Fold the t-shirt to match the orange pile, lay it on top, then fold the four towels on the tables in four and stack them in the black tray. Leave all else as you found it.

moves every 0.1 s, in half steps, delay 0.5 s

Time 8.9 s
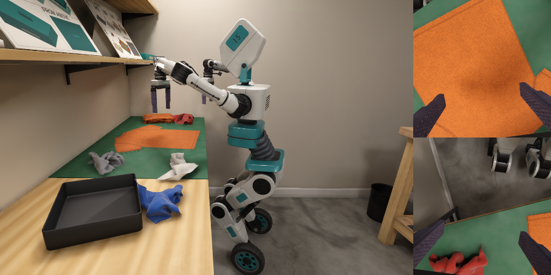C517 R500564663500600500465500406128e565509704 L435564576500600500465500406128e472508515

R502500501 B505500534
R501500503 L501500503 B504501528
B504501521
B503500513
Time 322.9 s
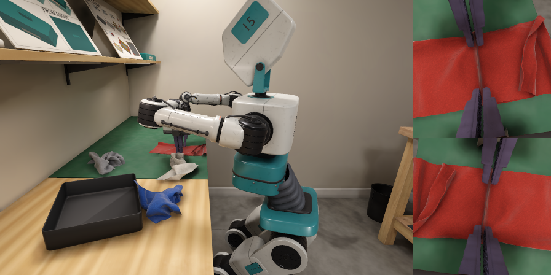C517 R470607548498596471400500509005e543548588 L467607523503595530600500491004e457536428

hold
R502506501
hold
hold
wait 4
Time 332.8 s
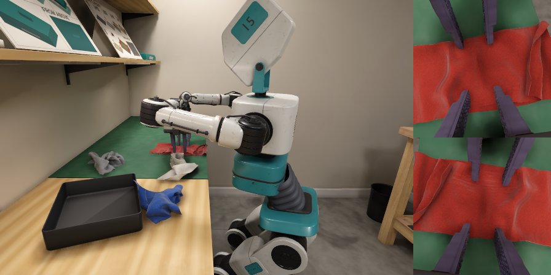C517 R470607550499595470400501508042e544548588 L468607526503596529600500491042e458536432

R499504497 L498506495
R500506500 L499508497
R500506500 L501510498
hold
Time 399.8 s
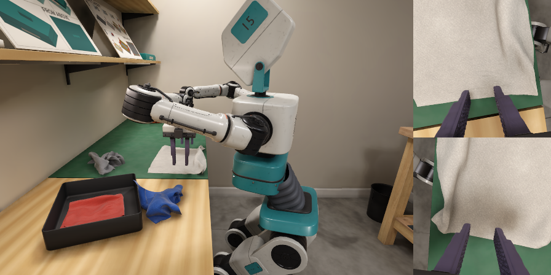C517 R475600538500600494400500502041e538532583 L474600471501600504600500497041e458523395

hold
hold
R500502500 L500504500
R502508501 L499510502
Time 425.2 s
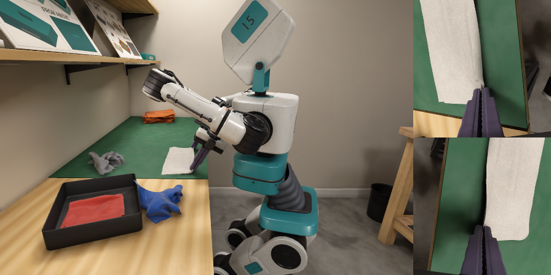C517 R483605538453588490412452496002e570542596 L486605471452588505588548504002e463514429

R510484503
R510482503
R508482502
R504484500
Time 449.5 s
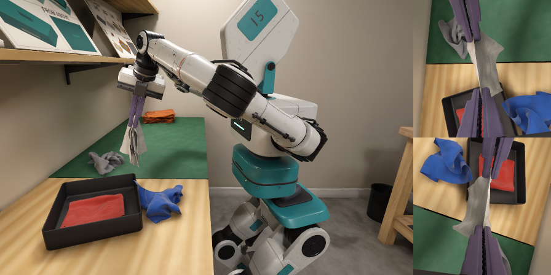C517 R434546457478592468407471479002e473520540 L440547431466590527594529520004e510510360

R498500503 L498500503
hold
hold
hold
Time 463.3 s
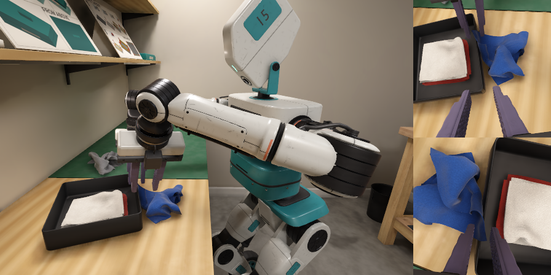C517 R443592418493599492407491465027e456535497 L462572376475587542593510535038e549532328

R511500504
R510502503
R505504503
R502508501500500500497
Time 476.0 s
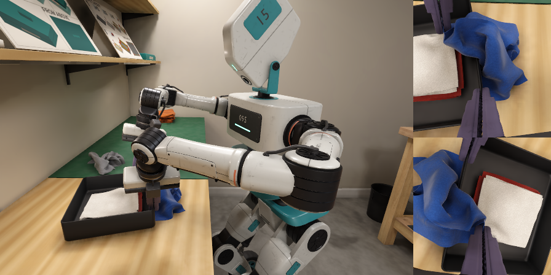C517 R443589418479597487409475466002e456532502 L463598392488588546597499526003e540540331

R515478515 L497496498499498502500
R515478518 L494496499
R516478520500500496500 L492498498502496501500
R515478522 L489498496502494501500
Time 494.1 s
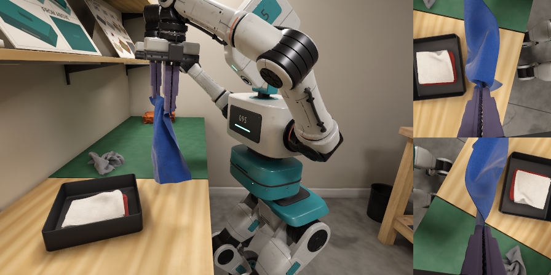C517 R456527450500599487408495462002e475495522 L474528403492599509592504538003e535495359

hold
hold
hold
hold
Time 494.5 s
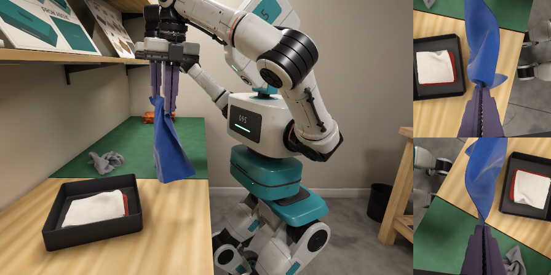C517 R456527450500599487408495462002e475495522 L474528403492599509592504538003e535495359

hold
hold
hold
hold
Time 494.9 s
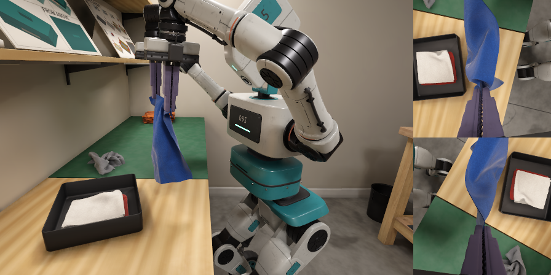C517 R456527450500599487408495462002e475495522 L474528403492599509592504538003e535495359

hold
hold
hold
hold
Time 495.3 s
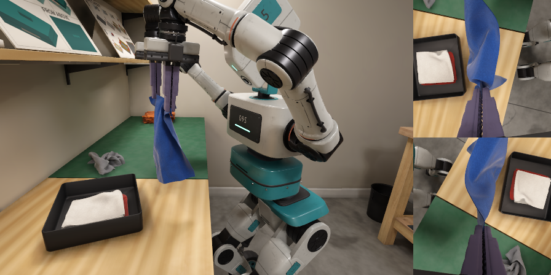C517 R456527450500599487408495462002e475495522 L474528403492599509592504538003e535495359

hold
hold
hold
hold
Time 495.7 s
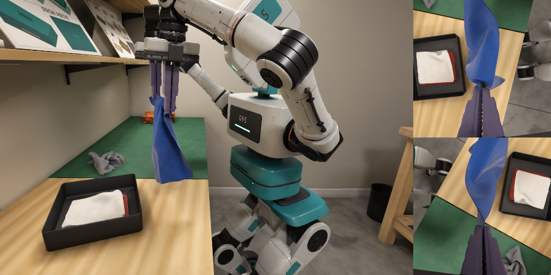C517 R456527450500599487408495462002e475495522 L474528403492599509592504538003e535495359

hold
hold
hold
hold
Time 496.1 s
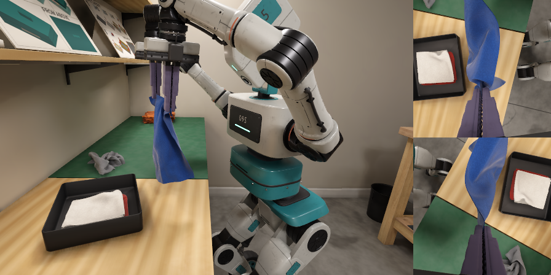C517 R456527450500599487408495462002e475495522 L474528403492599509592504538003e535495359

hold
hold
hold
hold
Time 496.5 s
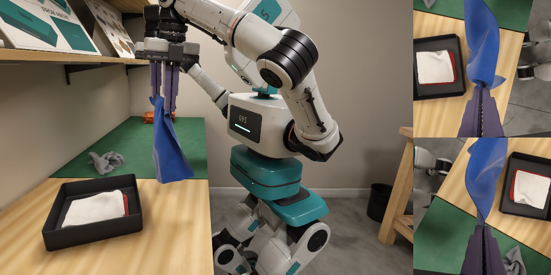C517 R456527450500599487408495462002e475495522 L474528403492599509592504538003e535495359

hold
B500500496
B500500487
B500500476
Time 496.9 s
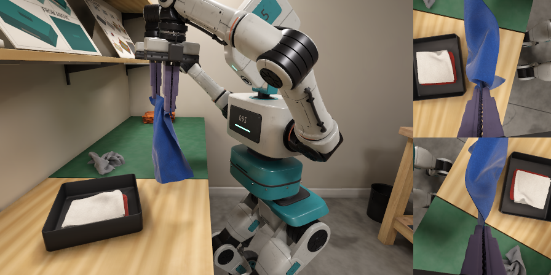C517 R456527450500599487408495462002e475495522 L474528403492599509592504538003e535495359

L498500503 B500500465
R501500503 B500500454
L499500502500502500500 B500500445
B500500437
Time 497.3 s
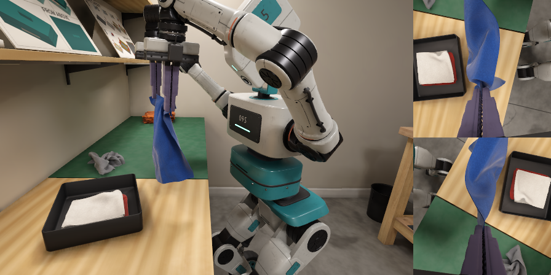C517 R455527451499599487407495463002e475495522 L474528404492599509593504537003e535495359

B500500431
R499500502 B500500427
R499500502500502500500 L501500503 B500500424
B500500422
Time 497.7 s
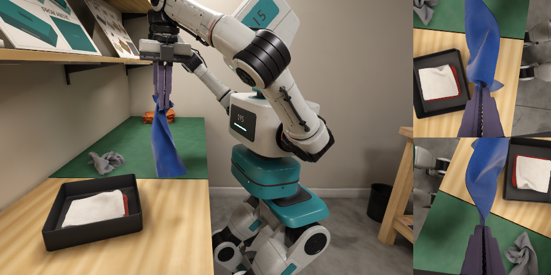C517 R455527464498599488404495474002e482495531 L468528416493599510597504526003e524495363

B500500422
B500500425
B500500430
L501500498502500501500 B500500435
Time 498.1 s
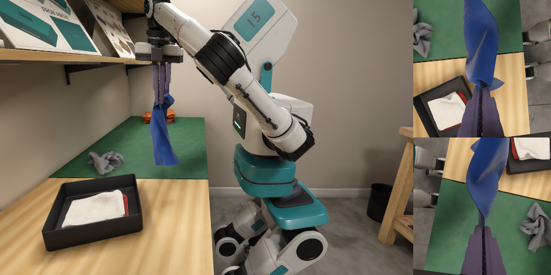C517 R459527488495599488400495495002e498495547 L461528438496599511600504504003e506495374

B500500442
B500500451
L498498499 B500500461
R499500497 B500500471
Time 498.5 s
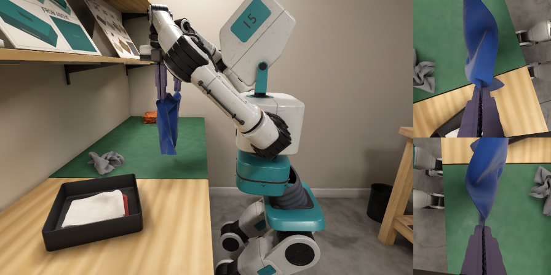C517 R468527512493599489402495519002e521495561 L459528463498599512598504481003e487495390

B500500483
L499500497 B500500494
hold
hold
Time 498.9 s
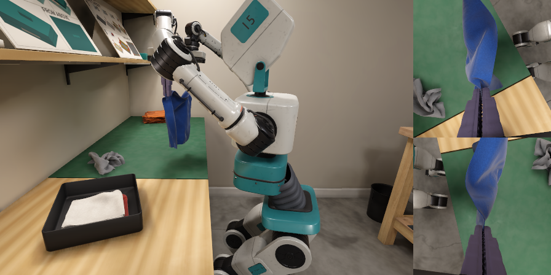C517 R479527528491599491406495535002e540495567 L461528481500599513593504465003e476495405

hold
hold
hold
hold
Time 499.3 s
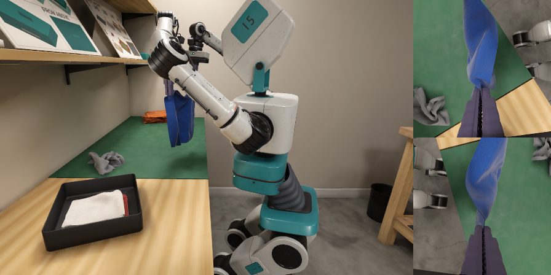C517 R482527531491599491408495539002e546495569 L462528485501599513592505461003e473495410

hold
hold
hold
hold
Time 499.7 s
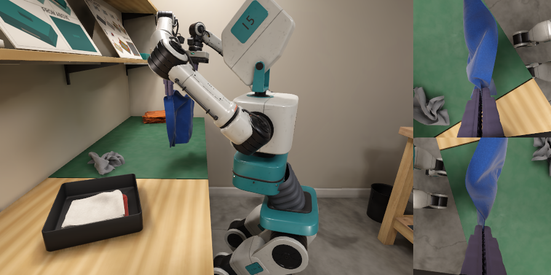C517 R482527531491599491408495539002e546495569 L462528485501599513592505461003e473495410

hold
hold
hold
hold
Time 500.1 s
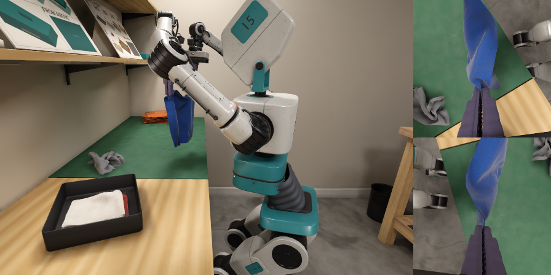C517 R482527531491599491408495539002e546495569 L462528485501599513592505461003e473495410

hold
hold
hold
hold
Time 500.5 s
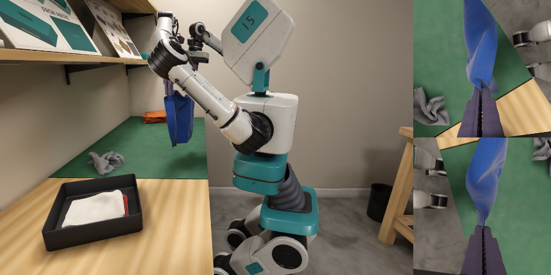C517 R482527531491599491408495539002e546495569 L462528485501599513592505461003e473495410

hold
hold
hold
hold
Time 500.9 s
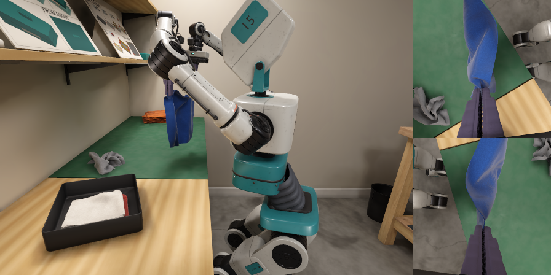C517 R482527531491599491408495539002e546495569 L462528485501599513592505461003e473495410

hold
hold
R488500500501496503500 L493500496501496503500
R476500502502492508500 L489502491502492508500
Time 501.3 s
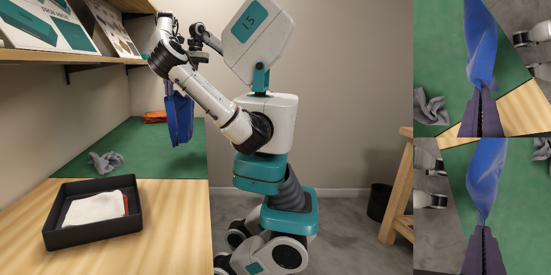C517 R482527531491599491408495539002e546495569 L462528485501599513592505461003e473495410

R465502501503490511500 L482504488503490511500
R460502503504490514500 L478504486504490514500
R452502503503488515500 L472506484505488516500
R446500502505486516500 L469506485505486516500
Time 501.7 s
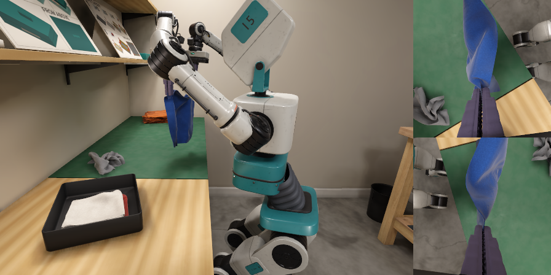C517 R481527531490599491408495538002e546495569 L462528485500599513592505461003e473495410

R440502501504486518500 L466508483505484516500
R436504501505484519500 L461510483504484518500
R432504503504484521500 L457510483505484519500
R428504501504484521500 L453510481505484519500
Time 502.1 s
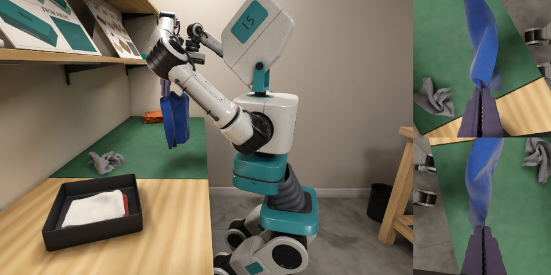C517 R473528532483598493406486531002e544496568 L458529482490598515594514468003e474495405

R427506500504486525500e488510500 L451512482503486523500
R425508499503488527500e493512505 L448514482503488527500
R425508499500490528500 L447514484503490527500
R423510498500492528500 L444516485501490526500
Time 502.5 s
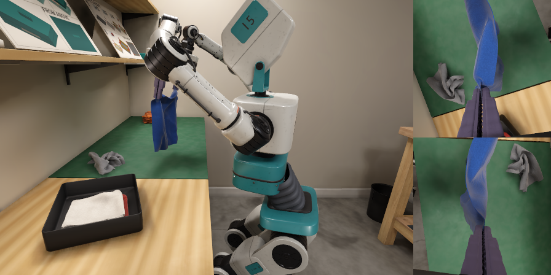C517 R460528532471596493406473519002e540498567 L450531478475596516594528480003e474495399

R424510496501492526500 L443518484500490525500
R429510497502492524500 L444516485501492523500e501506487
R433510497502492522500 L447516489502492522500e500506488
R437510497500492521500 L450514491501492519500e496508491
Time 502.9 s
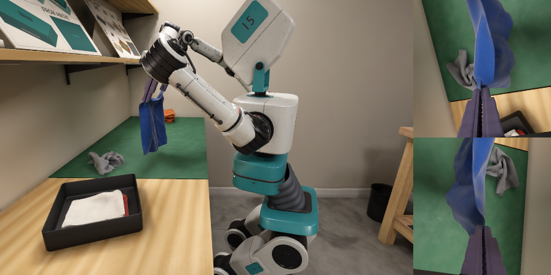C517 R446529532458590492410458510002e536500566 L440533475460590516590542490003e474497393

R445510497501494519500 L457514492500494516500e494508494
R456508496501496514500 L465512492501496514500
R476502498501498507500 L481506494
hold
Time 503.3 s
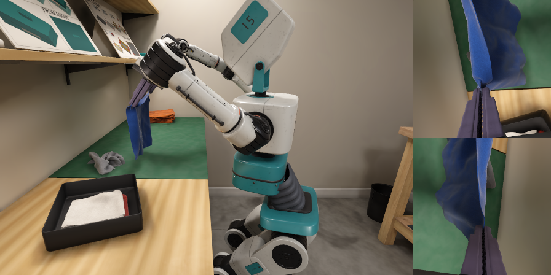C517 R428532531441580490420440503002e532505567 L426537471441579513580560497003e474499389

hold
R500500500
hold
hold
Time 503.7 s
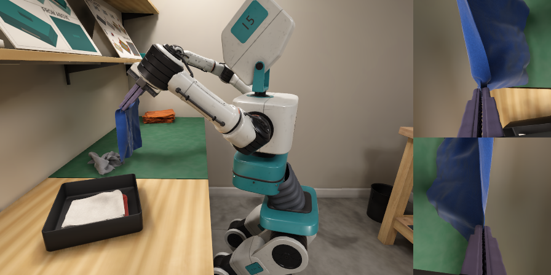C517 R417534531432573487427432499002e529509566 L418540469432572511573569501003e473500388

hold
hold
hold
hold
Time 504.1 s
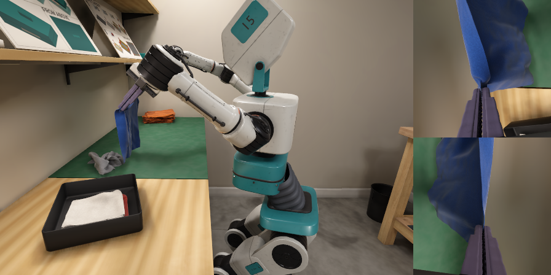C517 R417534531432572487427431499002e528509566 L417540469431572511572569501003e473501388

hold
hold
hold
hold
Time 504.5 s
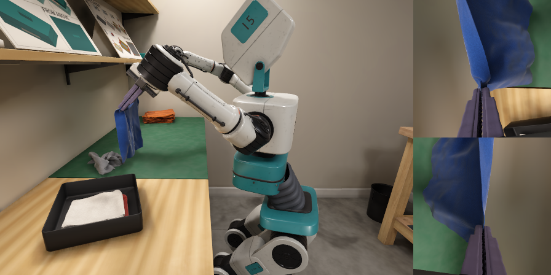C517 R417534531432572487427432499002e528509566 L418540469431572511572569501003e473501388

hold
hold
hold
hold
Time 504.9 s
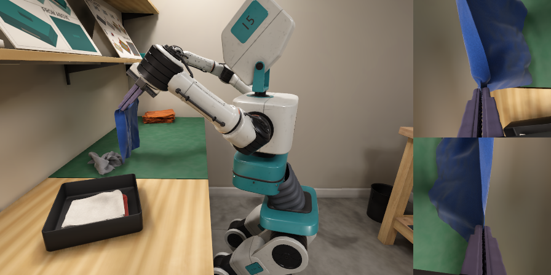C517 R417534531432572487427432499002e528509566 L418540469431572511572569501003e473501388

hold
hold
hold
hold
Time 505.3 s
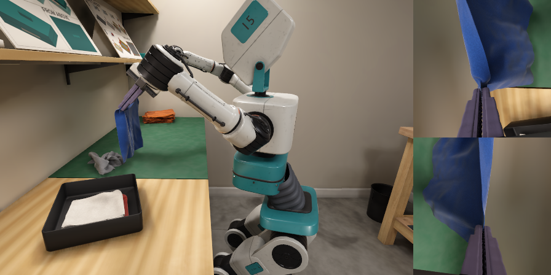C517 R417534531432572487427432499002e528509566 L418540469431572511572569501003e473501388

hold
hold
hold
hold
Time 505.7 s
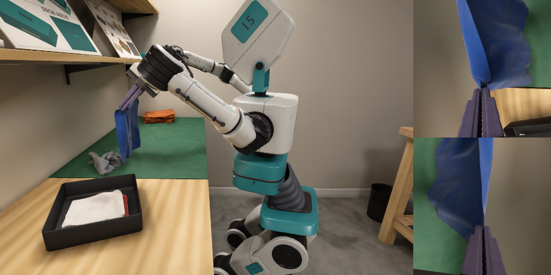C517 R417534531432572487427432499002e528509566 L418540469431572511572569501003e473501388

hold
hold
hold
hold
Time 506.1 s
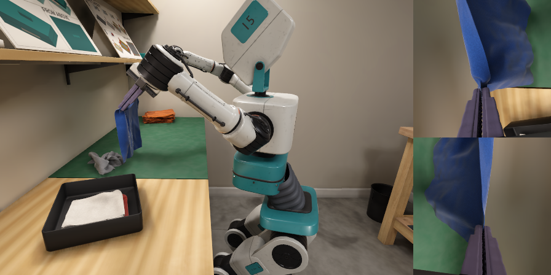C517 R417534531432572487427432499002e528509566 L418540469432572511572569501003e473501388

hold
hold
hold
hold
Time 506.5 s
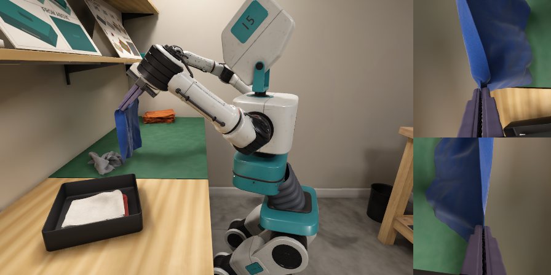C517 R417534531432572487427432499002e528509566 L418540469431572511572569501003e473501388

hold
hold
hold
hold
